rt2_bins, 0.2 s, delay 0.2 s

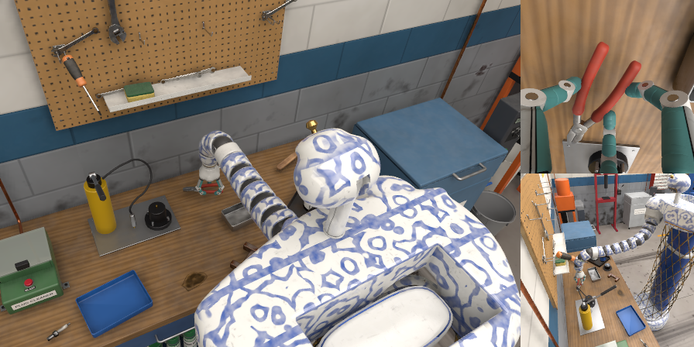R 903 -114 57, 0 0 -100, -91 42 0, 53, tips 0 -44 147, 27 18 145, -22 17 144. Camera -286 442 1487, 58 -40 -71, -50 -86 8

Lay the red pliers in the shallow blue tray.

0 123 139 137 133 133 123 187 128 128 128 129 128 128 127 128 128
